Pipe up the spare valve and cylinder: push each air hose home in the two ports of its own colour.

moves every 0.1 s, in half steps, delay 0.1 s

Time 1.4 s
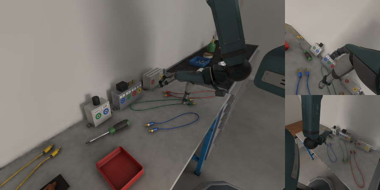C533 R532579380455588516420452537096t515488623i521606624m504606625e554463375

hold
Rm500498500
Ri498500500m500481499
Ri496500500m500456485
Ri495500500m501446462
Rm502460457
Ri498500500m502484470
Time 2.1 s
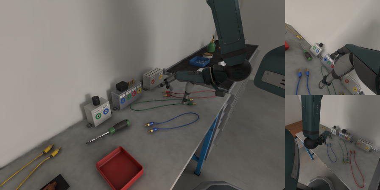C533 R532579380455588516420452537073t515488623i516604624m505548590e554463375

Rm501496488
Rm500499494
Rm500500495
B500500504
B500500515
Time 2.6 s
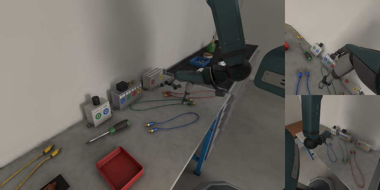C533 R532579379455588516420452537072t515488623i516605624m506544574e554463375

B500500531
R499500498 B500500546
B500500557
B500500565
B500500570
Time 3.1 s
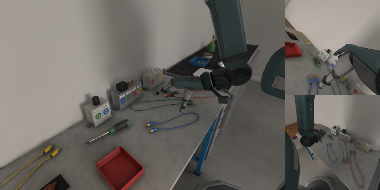C533 R525579361453588508415452522072t515488623i515606624m506544574e547463360

R501500497 B500500573
B500500571
R500500500500500500500 B500500566
B500500557
B500500546
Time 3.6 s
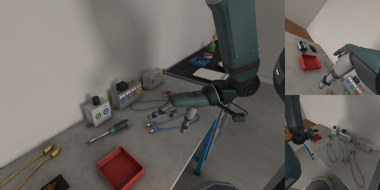C533 R522580333452588496412452500072t515488623i515606624m506544574e543463338

B500500532
B500500517
R501500502 B504500508
B517500513
R499500503 B533501525
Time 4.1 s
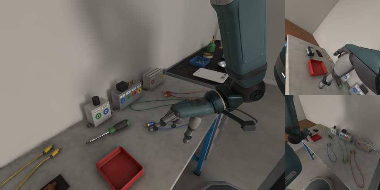C533 R521579326452588492413452493072t515488623i515606624m506544574e540463333

B543501534
B544501533
B535501526
B519500515
hold
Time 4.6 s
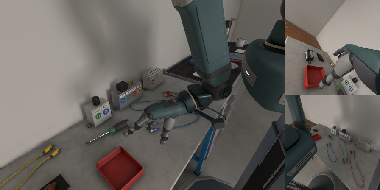C533 R504580324454588487413453485072t515488623i515606624m506544574e524463332

hold
hold
hold
hold
hold
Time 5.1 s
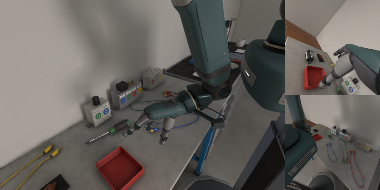C533 R504580324454588487413452485072t515488623i515606624m506544574e524463332

hold
hold
R484500518498508496500t500502501i500498501
R466500538496516491500t500512501i500489501
R459498561494524485500t500512501i500488501
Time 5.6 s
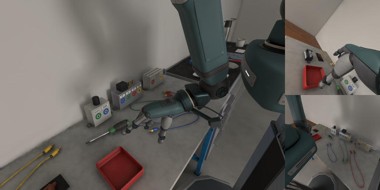C533 R501580327456589489411455490067t515491624i515601625m506544574e525461336

R460498585493530479500t500512501i500488498
R477496604490536478500t500507499i500488489
R498498616488540477500t500504497i500486483
R514500618489542479500t500506493i501489486
R522504617489542479500t500511485i501490493
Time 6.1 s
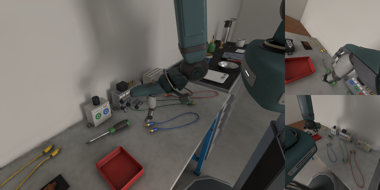C533 R497580354471595492407474525039t515506622i516577609m506544574e531450356

R526524611488540481500t500510484i501490498
R530546600488538483500t501510489i501495500
R536572583489532485500t501509495i501495500
R538592562493524488500t501510499
R538602549494520492500t500505498i501493497m500500499
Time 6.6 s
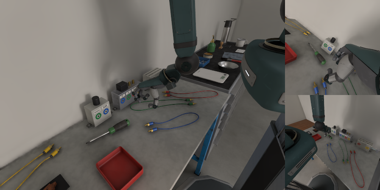C533 R506594376482598488417492555017t517523607i518567608m506544574e530459374

R537600541495518493500t500500499i500499500m500499500
R531582530496514495500t500501500m500500501
R522558521497510497500t501502501m500500501
R512530512t501505499i501495498m500500499
Rt501502500i500501500m499500500
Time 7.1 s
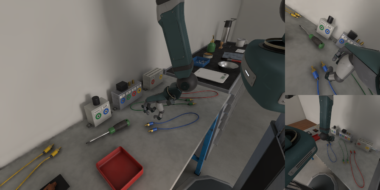C533 R512613383485598486423497564012t517527606i518565607m506543574e525478384

Rm500500501
R501498502500500500500t500499501i499503501m500500501
hold
hold
R497518493500498500500
R494534487500496500500
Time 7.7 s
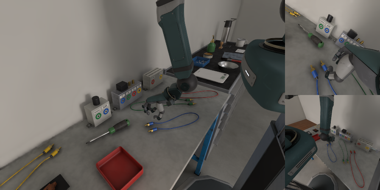C533 R512614383485598487423497564012t518527607i517566608m506543575e525479384

R495540489500496500500
R497536493
R498532496500498500500
R499528498
R502516499
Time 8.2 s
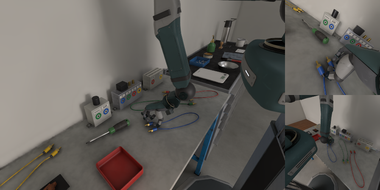C533 R511624381485598486422497562012t518527607i517566608m506543575e522489383

R500506500
hold
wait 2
Rt500504501i501495500
hold
Ri500495500
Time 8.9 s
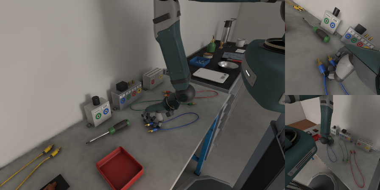C533 R512624381486598486422497562008t518530605i518563608m506543575e522489383

R497504503t500503501i500495500
Ri501495500
Rt499498501i500499500
Rt499500500i500499499m500500499
Rt500503499i500497498m500500497
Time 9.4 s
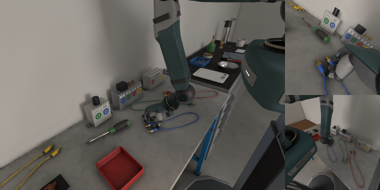C533 R511624381485598486422497562006t518531605i518560608m506543574e522489383

Rt500504499i501496498
Rm500500497
Rt500504499i501494498m500500497
Rm500500497
Rt500504499m500500497
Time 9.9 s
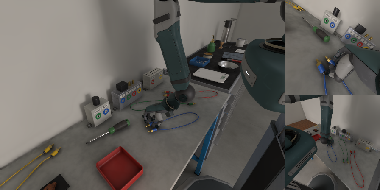C533 R511624381485598486422497562002t518534605i519558607m506543569e522489383

R500500500m500500497
hold
R500500500m500500497
Rt500503499m500500497
Ri501495498
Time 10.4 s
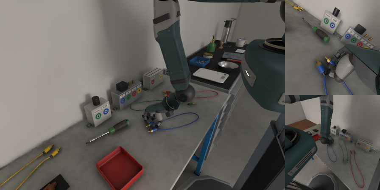C533 R511624381485598486422497562002t518534605i518559608m506544565e522489383

Rt500501500i500497499m500501499
Rt501500500m500501501
hold
R500490500t500504498i501494497m500500502
R498470501497502499500t501507496i502491495m500500501
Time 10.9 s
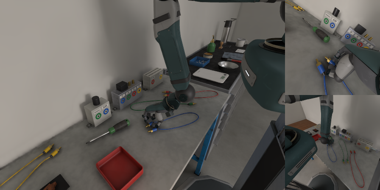C533 R511623381485598486422497562003t518534606i518559608m506544565e522488383

R494454507490512498500t501509496i502490494m500500499
R490450513478528499500t501510496i502489494
R484454518469540498500m500501498
R483462521465546495500i502490495
R483468521465550494500
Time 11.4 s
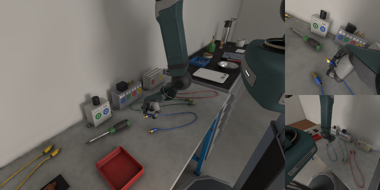C533 R508611384481594470442514580002t517534606i518557608m506545563e527472384

R481470521465550495500
R481476521467550495500
R483484521469552494500
R483492521471552493500t502511495i502489494
R485498520472552490500
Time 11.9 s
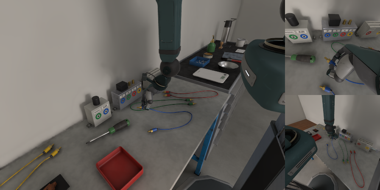C533 R503606388467583455486542589002t517534606i518557608m506545563e531463384

R483504521474554490500t502513493i502487492
R482510519475556491500t502515492i503485491
R482516519476556489500t503517491i502483489
R482518519479554487500t505518490i500482488
R485518515482548488500t505520488i503480486
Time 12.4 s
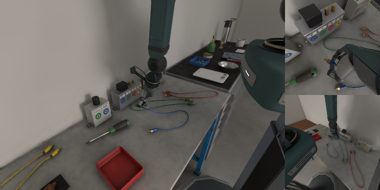C533 R497608393452577457534561572001t516535605i519557608m506545563e531465384

R488514512487538490500t505520488m500500499
R492508508493524494500
Rt504518490i504482487
Rt504514493i503485491m500500499
R501500502500500500500t503510496i502488494m500501498
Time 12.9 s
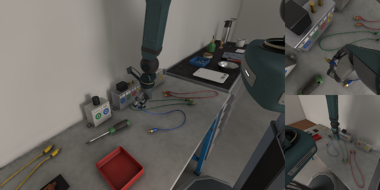C533 R495610395448577462550563560001t517535605i519557608m506545562e530467385

Rt503508497i502490495m500500499
R491502508i502490494
R475504522501502502500m500499501
R464508533501504502500
R458508540501506502500
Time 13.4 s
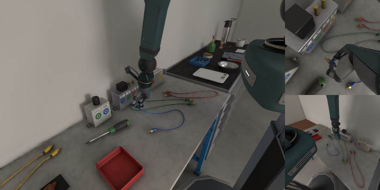C533 R490611399447577463550563559002t518534606i518557609m506545562e529469386

R463508536501504502500
R470506526m500500501
R478504520
R483500516
R486500513
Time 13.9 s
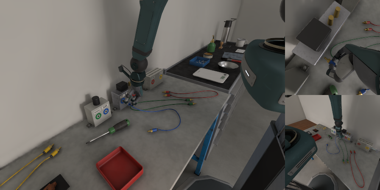C533 R482613406446576465551563559002t518534606i518557609m506545563e529474388

R488500512
R491500508
Rt503511494i503488492
R492498506501500502500t503514493i503486491
Rt504516492i504484489
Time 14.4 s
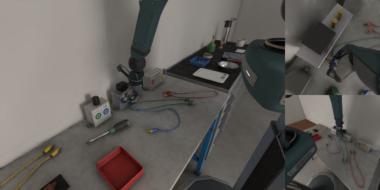C533 R481613407446576465551563559001t517535605i518557608m506545563e529475389

Rt504517491i504482488
R494498502t505520488i505480485
R500498496t505520489
R502498495
R503496497
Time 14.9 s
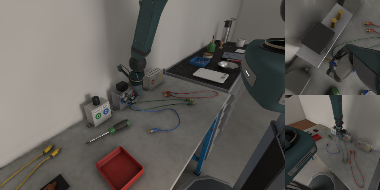C533 R482613407445576465551563559001t518536605i518557608m506545563e529474388

R500496500t503516492i504483489m500500499
R497498503t502512495i503486492m500501498
R493500505t502508497i502490494
R492500506t502509496i502489493m501500500
Rt503512495i503487492m500500501
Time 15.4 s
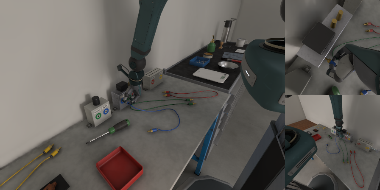C533 R481612407446576465551563559002t518535605i518557608m506546561e529474388

Rt503514493i503485490
Rt503516491i504483488m500500501
Rt504518490i505481487
Rt504520489i504480485
R496498502
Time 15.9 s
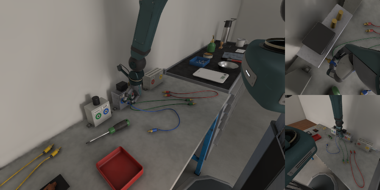C533 R481612407446576465551563559001t518535605i518557608m507545562e529474388

R501498497
R503502497
R503506497
R500508500t503516492i503483488
R495504504t503512495i503486491m500500499
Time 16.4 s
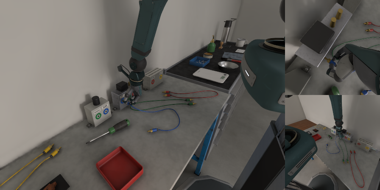C533 R482613407446576465551563559001t518535605i519557608m507545562e528474388

R494500507t502508497i501490494
R492498508t502509496i502489493
Rt503512495i503487492
Rt503514493i503485490m500500501
Rt504516492i504483489
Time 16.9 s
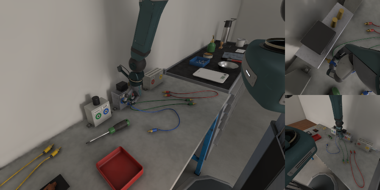C533 R482614407446576465551563559001t518535605i518557608m507545562e528475389

Rt504518491i504481487
Rt504520489i504480485
R499498498
R510498489
R528496475499498498500
